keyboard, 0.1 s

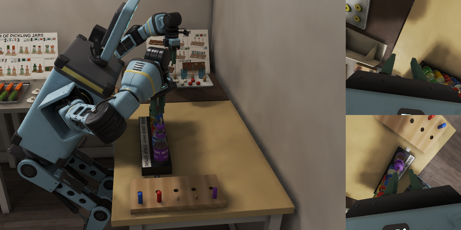R -50 596 1179, -1 100 1, -62 0 -78, 29. L 1 601 1788, 0 100 -1, 33 -1 -94, 42. Base. Camera 861, 0 46 89, 100 -1 0

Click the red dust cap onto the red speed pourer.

R> d1 f12 s21
